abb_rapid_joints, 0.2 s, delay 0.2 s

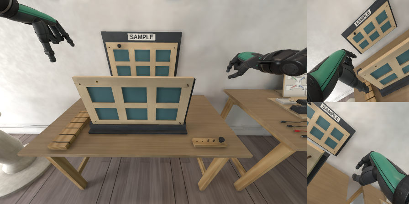R joints 52 71 -23 111 49 -54 33, 597 -343 1190, 59 0 -81, 81 2 59, 8, tips 15 31 124, 15 64 125, 6 43 74, -10 40 66, -21 39 60. L joints 89 56 -33 96 63 -92 20, 555 339 1284, 30 -1 -95, -95 5 -30, 72, tips 15 12 123, 15 -105 124, 6 -44 75, -10 -40 66, -21 -39 59. Torso joints 265. Base. Head 0 28. Camera 137 7 1337, 83 0 -56, 0 -100 1
T_ROB_R: MoveAbsJ [52.5,70.8,-22.7,111.1,49.1,-53.9,33.2], vmax, fine, tool0;
T_ROB_R: g_MoveTo 7.6;
T_ROB_R: Set_thumb [15.1,30.9,124.3];
T_ROB_R: Set_index [15.4,63.6,125.4];
T_ROB_R: Set_middle [6.5,43.2,73.9];
T_ROB_R: Set_ring [-10.0,40.1,66.0];
T_ROB_R: Set_little [-21.0,38.7,59.8];
T_ROB_L: MoveAbsJ [88.6,56.3,-33.0,95.8,62.6,-92.0,20.2], vmax, fine, tool0;
T_ROB_L: g_MoveTo 71.8;
T_ROB_L: Set_thumb [15.2,12.3,122.9];
T_ROB_L: Set_index [15.3,-105.3,123.8];
T_ROB_L: Set_middle [5.9,-43.6,74.7];
T_ROB_L: Set_ring [-9.6,-40.0,66.1];
T_ROB_L: Set_little [-21.3,-39.1,59.4];
Set_torso [264.5];
Set_base [0.0,0.0,0.0];
Set_head [0.0,28.0];

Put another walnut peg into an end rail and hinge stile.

T_ROB_R: MoveAbsJ [52.3,71.0,-22.6,111.0,49.4,-53.6,33.1], vmax, fine, tool0;
T_ROB_R: g_MoveTo 7.2;
T_ROB_R: Set_thumb [15.8,30.6,124.5];
T_ROB_R: Set_index [15.3,63.7,125.2];
T_ROB_R: Set_middle [6.4,43.4,73.4];
T_ROB_R: Set_ring [-10.1,40.6,65.5];
T_ROB_R: Set_little [-20.7,38.7,59.8];
T_ROB_L: MoveAbsJ [88.7,56.1,-33.2,95.8,62.5,-92.1,20.3], vmax, fine, tool0;
T_ROB_L: g_MoveTo 71.5;
T_ROB_L: Set_thumb [15.3,11.8,122.7];
T_ROB_L: Set_index [15.2,-105.5,124.2];
T_ROB_L: Set_middle [6.0,-43.8,74.8];
T_ROB_L: Set_ring [-9.6,-40.2,65.9];
T_ROB_L: Set_little [-21.1,-39.0,59.6];
Set_base [12.9,-75.6,0.0];
